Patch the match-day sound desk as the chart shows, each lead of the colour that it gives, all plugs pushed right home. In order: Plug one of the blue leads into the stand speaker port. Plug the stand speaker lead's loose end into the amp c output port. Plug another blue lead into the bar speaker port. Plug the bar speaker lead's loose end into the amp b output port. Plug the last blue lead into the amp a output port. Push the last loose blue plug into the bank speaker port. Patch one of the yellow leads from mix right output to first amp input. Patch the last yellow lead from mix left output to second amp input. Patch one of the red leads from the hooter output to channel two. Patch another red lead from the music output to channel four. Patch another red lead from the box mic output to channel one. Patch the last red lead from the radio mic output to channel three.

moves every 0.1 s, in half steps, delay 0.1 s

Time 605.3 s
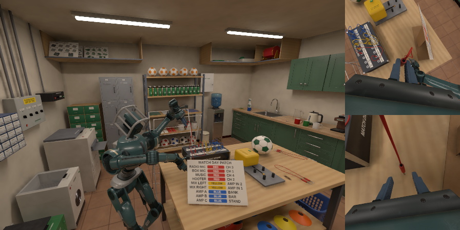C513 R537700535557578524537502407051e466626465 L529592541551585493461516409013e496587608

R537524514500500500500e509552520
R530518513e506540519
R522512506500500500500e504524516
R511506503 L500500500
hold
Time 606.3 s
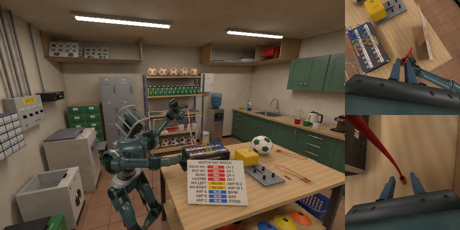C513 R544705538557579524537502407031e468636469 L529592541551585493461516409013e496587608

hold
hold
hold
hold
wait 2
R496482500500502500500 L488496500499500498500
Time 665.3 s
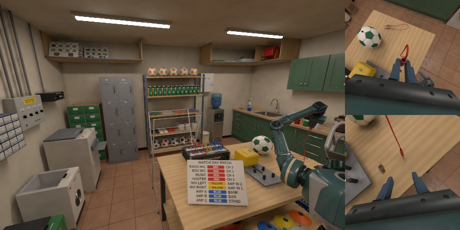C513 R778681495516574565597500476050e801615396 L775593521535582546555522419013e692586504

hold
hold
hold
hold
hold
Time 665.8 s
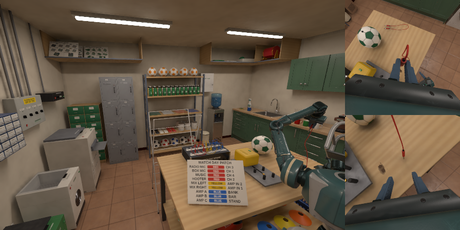C513 R778681495516574565597500476050e801615396 L775593521535582546555522419013e692586504

hold
hold
hold
hold
hold
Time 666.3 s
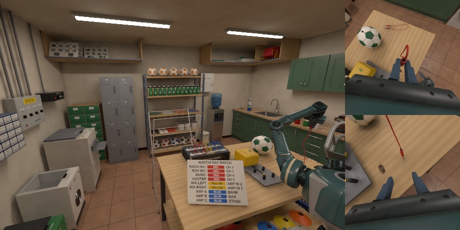C513 R778681495516574565597500476050e801615396 L775593521535582546555522419013e692586504

hold
hold
hold
hold
hold
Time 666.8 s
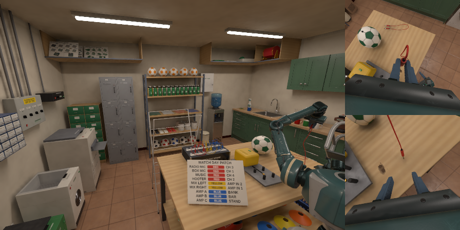C513 R778681495516574565597500476050e801615396 L775593521535582546555522419013e692586504

hold
L499498497
L498494496
L496490491
L496488488
L494490487
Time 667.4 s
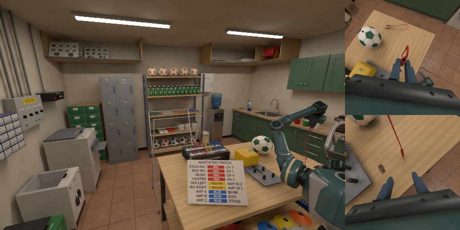C513 R778681495516574565597500476050e801615396 L775591520535582546555522419013e692585503

L494490487
L495494485
L493496484
L492498486
L494498487
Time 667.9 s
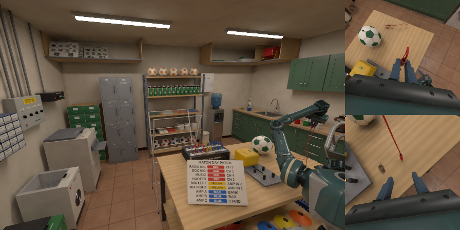C513 R778681495516574565597500476050e801615396 L773589516535582546555522419013e691584502

L496502488
L496504488
L497510493
L498514496
L500514500
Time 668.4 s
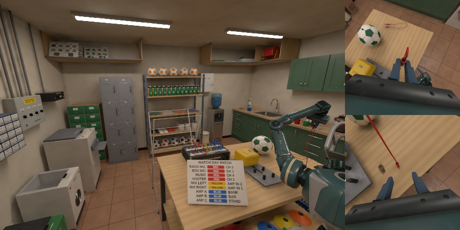C513 R778681495516574565597500476050e801615396 L772591513535582546555522419013e689585503

L500510500
hold
hold
hold
hold
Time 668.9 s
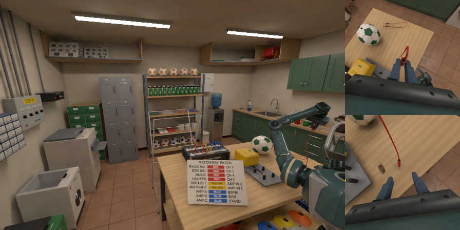C513 R778681495516574565597500476050e801615396 L772592513535582546555522419013e689585504

hold
hold
hold
hold
hold
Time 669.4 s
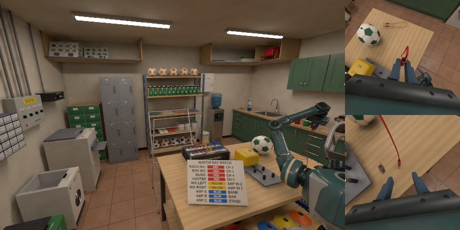C513 R778681495516574565597500476050e801615396 L772592513535582546555522419013e689585504

hold
hold
hold
hold
hold
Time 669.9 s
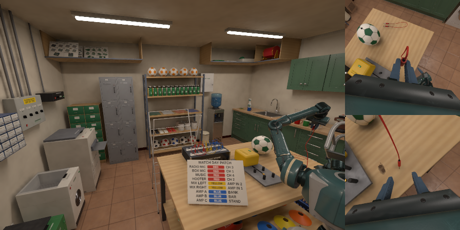C513 R778681495516574565597500476050e801615396 L772592513535582546555522419013e689585504

hold
R500514512500500504500
R500528523498500511500
R498544537495498518500
R499556547495498523500
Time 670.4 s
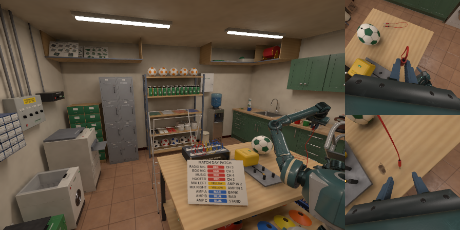C513 R777685499511576564597505476050e801621399 L772592513535582546555522419013e689585504

R499562551496498526500
R500560552495498523500
R502548549498500515500
R506534544500500507500
R509524539 L500500500
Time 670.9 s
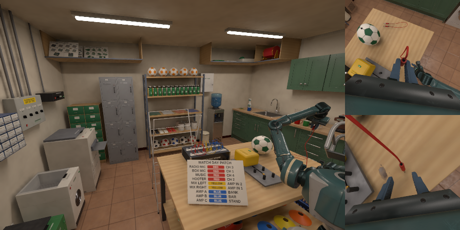C513 R777701512496579561595523477050e795639408 L772592513535582546555522419013e689585504

R508520536
R507518530
R506512520
R504506509
R502502504 L500500500
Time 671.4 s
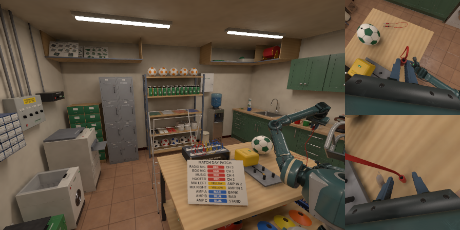C513 R779705520495579561595523477050e789645413 L772592513535582546555522419013e689585504

hold
hold
R500500500500500500460
R500500500500500500460
R500500500500500500460
R500500500500500500460
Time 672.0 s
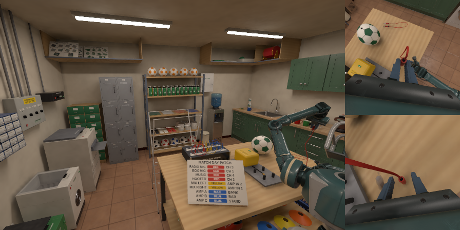C513 R779705520496579561595523477037e789645413 L772592513535582546555522419013e689585504

hold
hold
hold
hold
hold
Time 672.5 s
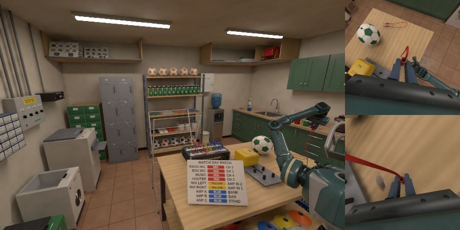C513 R779705520496579561595523477012e789645413 L772592513535582546555522419013e689585504

hold
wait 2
R499480497498506499500 L499506494499504497500
R502458494498512496500 L499512490498508496500
R507432485497518493500 L496520483494512494500
R512410474496524491500 L496528476494516491500
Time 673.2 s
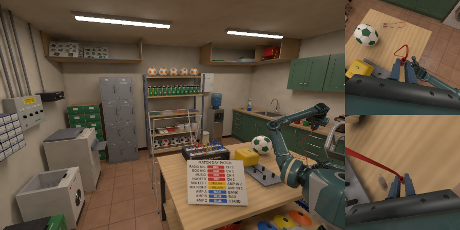C513 R780697519503580560593520469012e790637413 L771595511540581542551519416013e687588506

R516404460496526491500 L497532475494518491500e468522520
R516406449496524491500 L496532476494518491500
R521410440496522491500 L498528477495518492500
R524416435498522492500 L498526477495516492500
R528420430498520492500 L497526479495514492500
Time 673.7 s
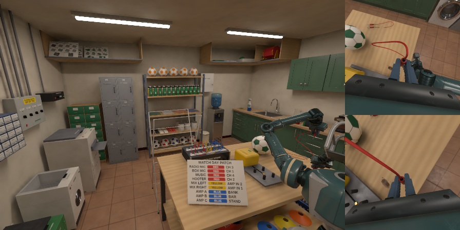C513 R786671505524580555585511448012e794613403 L771603504552579531537511408013e679594511

R529424424498518492500e509426440 L497526482495514492500
R528428421500518493500 L499524483496512495500
R528430418500518493500 L497522482496512495500
R529432417499516494500 L497520482497512493500
R532436416499514494500 L498520485497510493500
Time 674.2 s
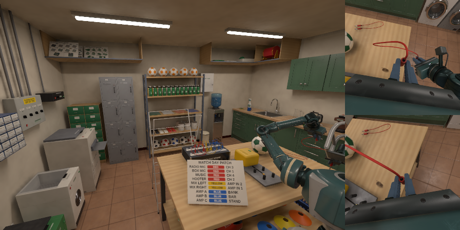C513 R794651483539577551575505434012e797595385 L770610499560577521526506404013e674601515

R533438414500514493500 L497520486497510493500
R531442413500514493500 L498518485497510493500
R529442412499514494500 L499516487499510494500
R532442411499514494500e498474416 L499516487498510496500
R533444410500514496500e496478412 L499516487496510495500
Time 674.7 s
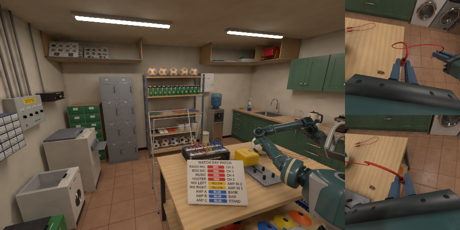C513 R803634459550574545566501425012e798586362 L769615495566574513517502402013e671606517

R533448410500512496500e498488413 L499516487499508494500
R534448408500508496500e500498410 L497516489499506494500
R534448408499506497500e498506409 L497514489499504497500
R531450409e497514411 L499514490
R531452409e497522411 L499514490
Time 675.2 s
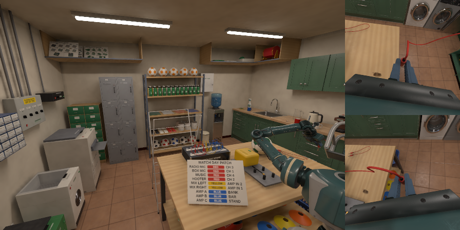C513 R812620434556572542560500420012e798586337 L769619492569571509512501401013e669609518

R532454411e497528415 L499512490
R532456416e495530426 L499512490
R524466435e495524445 L500508493
R516478456e495516464 L498506496
R508488479
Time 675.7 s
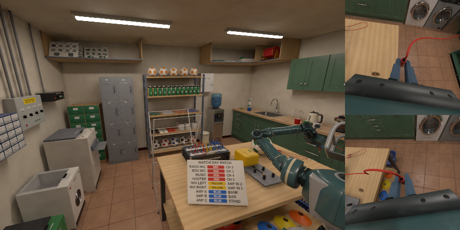C513 R819610414555572542560500420012e796593319 L769622490569572509512501401013e668610519

hold
R500500500501500498500
hold
R500500500
B499500501
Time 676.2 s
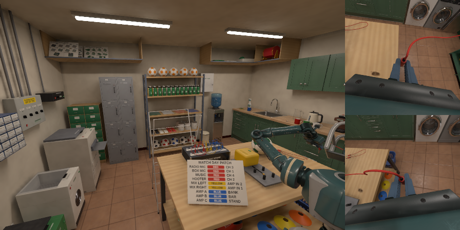C513 R819609413556572542560500420012e796593318 L768622490569572509512501401013e668610519

B493499509
B483498524
L497498498 B472496541
B462494554
B456493561
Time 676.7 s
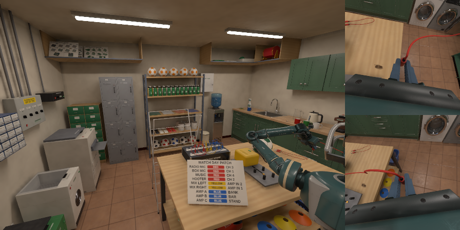C513 R808609419551572548569500428012e795593322 L748622490568572517524501403013e646610506

B455493565
B457493563
B462494555
B470495543
B481497528
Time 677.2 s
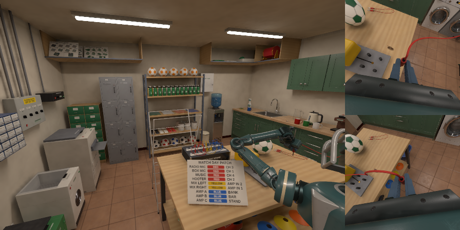C513 R783609425539571558583499444012e792593329 L710622481563571532544501410013e606610476

B492499512
B499502506
B500506511
B497509521
B494513530
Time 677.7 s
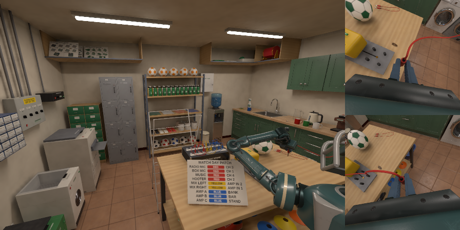C513 R777609431536572560586500449012e792593334 L701622482560572535549501413013e597610471

B492517538
B490520546
B489522553
B488524559
B487527565
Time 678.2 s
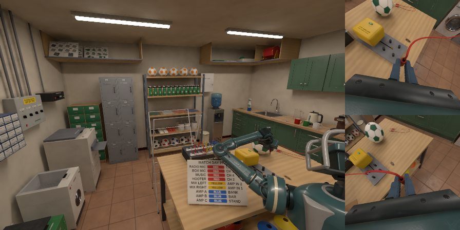C513 R751609450524572565594500466012e783593358 L667622486553572545564501423013e567610456

B485529570
B484531573
B484532577
B484533580
B483533580
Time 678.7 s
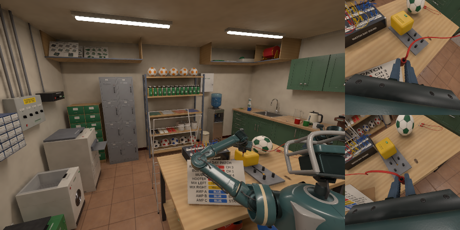C513 R705609470505572570600500494012e762593390 L614622481538571559583501445013e527610423

B483533581
B483533580
B484532578
B485531574
B486530571
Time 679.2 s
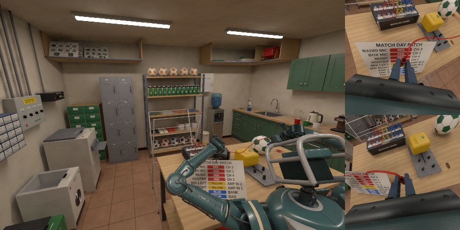C513 R653609475484572568597499524012e731593417 L562622458519571567596501473013e497610377

B486528567
B487525561
B489523555
B491520548
B492517541
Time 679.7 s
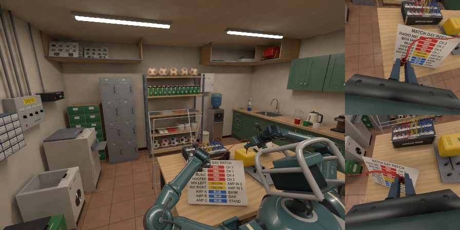C513 R614609469469572562589499545012e703593430 L530622432503571570600501495013e484610338

B494514533
B496510524
B497507515
B499503507
B500502502
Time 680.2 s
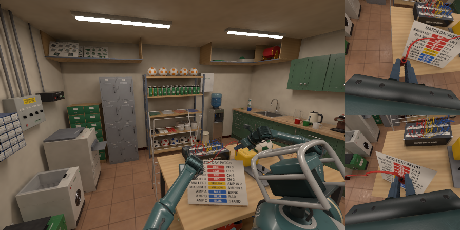C513 R600609464464572560585499553012e693593433 L519622420497571570600501503013e482610324

B501503501
B502507501
B503510503
B504513504
B504516504
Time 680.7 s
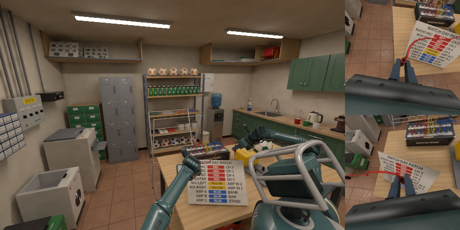C513 R595609464463572559584500553012e688593433 L515622419496572570600501504013e478610322

B505519505
B506521506
B507524506
B507526506
B508528507
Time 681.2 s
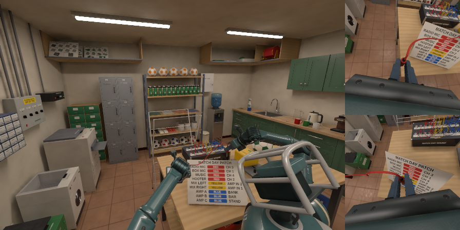C513 R580609461462572558583500555012e673593432 L501622415495572570600501506013e466610316

B508530508
B509532509
B510534509
B510535509
B510536510
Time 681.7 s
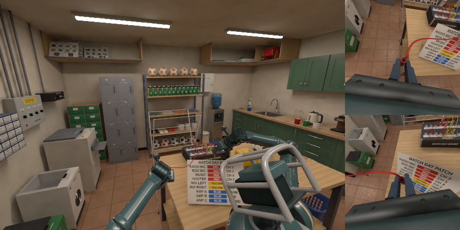C513 R558609456460572557581500558012e652593430 L480622407493572569600501510013e449610308

B510538510
B510538510
B511539510
B511538510
B511538510
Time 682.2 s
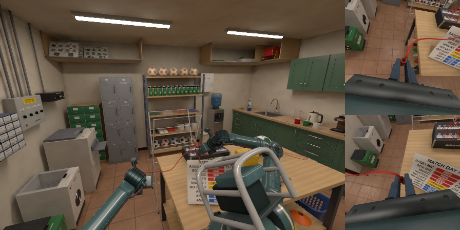C513 R532609449458572555579500561012e627593427 L456622397490572569599501514013e429610297

B510539510
B510538510
B510537510
B510536510
B510535509
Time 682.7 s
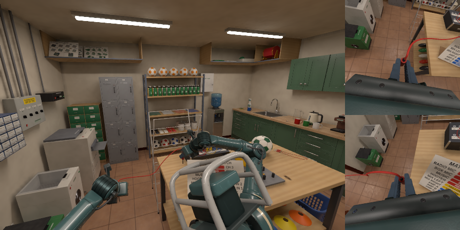C513 R507609442455572554577500564012e602593423 L433622387487572569598501517013e409610285

B510533509
B509532509
B508530508
B508528507
B507526507
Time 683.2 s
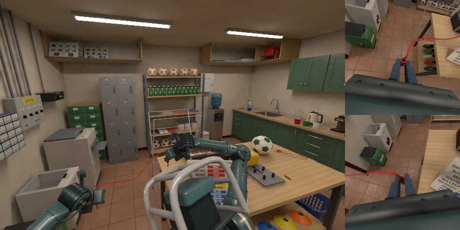C513 R486609434454572552575500567012e582593419 L414622377485571568598501521013e394610275

B507524506
B506521505
B505518505
B504516505
B504513503
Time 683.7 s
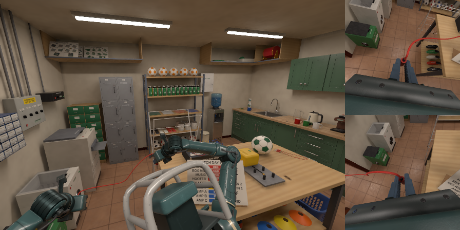C513 R473609430453572551573500568012e569593416 L402622371484572568597501523013e384610268

B503509502
B502506502
B501504501
B501502499
B505504493
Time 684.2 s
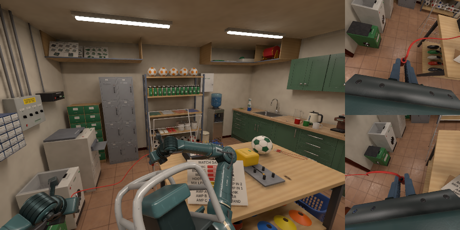C513 R469609428452572551573500568012e566593415 L398622369483571568597501523013e381610267

B513508485
B521513476
B527517469
B533521461
B539524454
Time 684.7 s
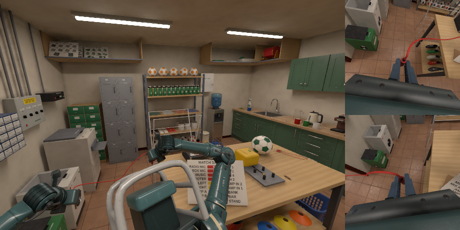C513 R468609436458571556579500561012e562593413 L391622384490571569599501513013e363610284

B544526449
B548529444
B552531439
B554532437
B556532435
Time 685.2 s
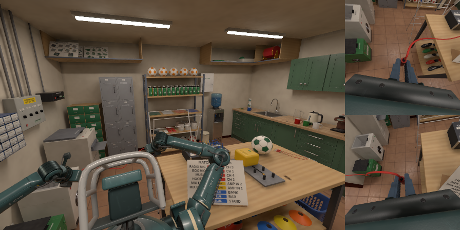C513 R466609454471572564591500542012e554593411 L380622420506572570600501491013e331610329

B557533434
B557533434
B556532435
B554531437
B551530441
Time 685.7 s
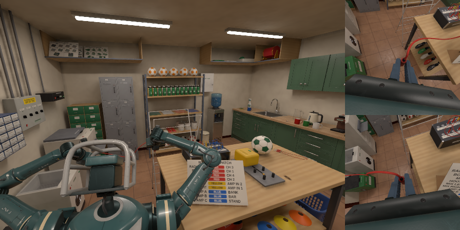C513 R470609474488572569598500518012e544593410 L378622463523572566594501466013e308610386

B547528445
B542526450
B537523456
B532519463
B525515471
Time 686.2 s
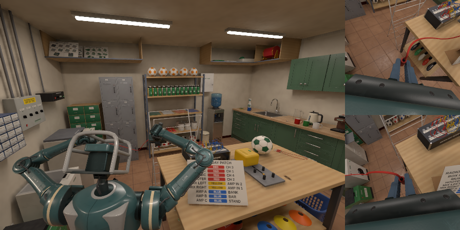C513 R476609487501572570600500499012e537593411 L384622493535572561586501450013e301610431

B518511479
B511508486
hold
hold
hold
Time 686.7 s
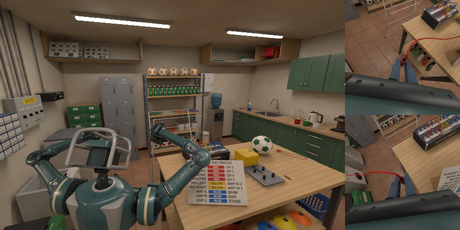C513 R477609490504572570600500495012e535593412 L386622500537572559584501446013e300610442

hold
hold
hold
hold
hold
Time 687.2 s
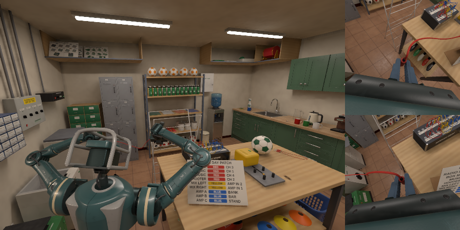C513 R478609490504572570600500495012e535593412 L386622500537572559584501446013e300610442

hold
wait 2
B501501498
B506504492
B514509484
B522513475
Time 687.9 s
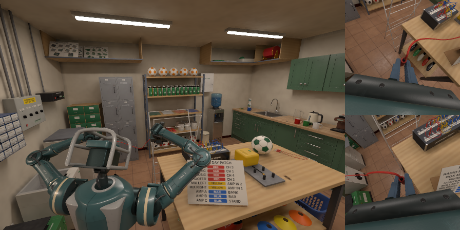C513 R478609491505571570600500493012e534593412 L387622502538571559583501444013e300610448

B528517468
B534521461
B540524454
B545527448
B549529444
